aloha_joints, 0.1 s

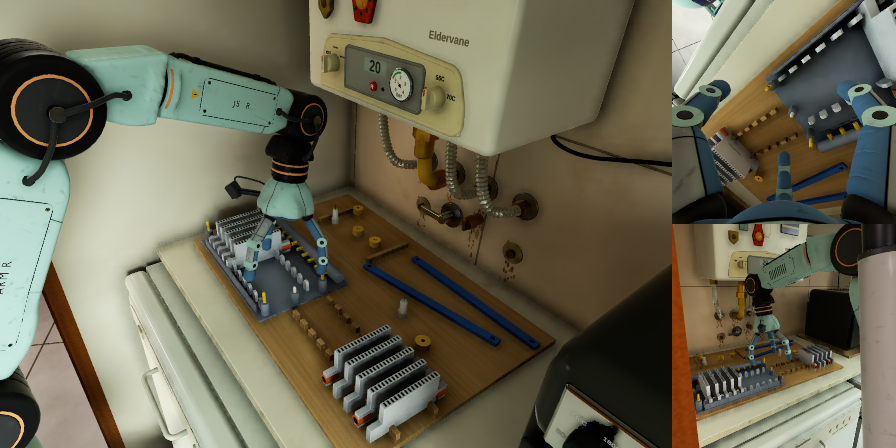R joints -9 9 91 -5 82 -9, 413 51 106, -22 -8 -97, 91 33 -24, 129, tips 0 -72 147, 62 36 147, -63 37 147. Torso joints 105. Base. Camera 118 -526 580, 50 69 -53, 82 -58 1
[-0.163, 0.156, 1.580, -0.083, 1.428, -0.162, 0.91, 0.000, -0.072, 0.147, 0.062, 0.036, 0.147, -0.063, 0.037, 0.147, 0.105, 0.000, 0.000, 0.000]

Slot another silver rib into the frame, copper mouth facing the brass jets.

[-0.044, 0.151, 1.585, 0.002, 1.435, 0.088, 0.91, 0.000, -0.073, 0.146, 0.062, 0.037, 0.147, -0.062, 0.037, 0.146, 0.105, 0.000, 0.000, 0.000]
